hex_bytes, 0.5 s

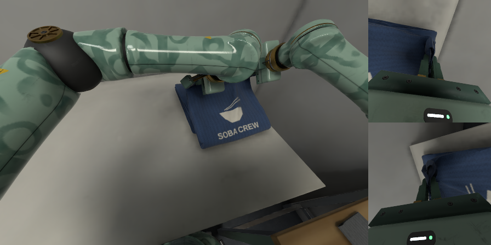R 233 236 449, -22 66 71, 19 75 -63, 8. L 52 236 394, -23 66 72, -19 -75 63, 8. Base. Head 0 50. Camera 1194, 0 77 64, 100 0 0

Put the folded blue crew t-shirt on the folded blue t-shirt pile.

7FC753A8E78F809809F3B7FB8A8A8F8768017F1F5E800800800800800
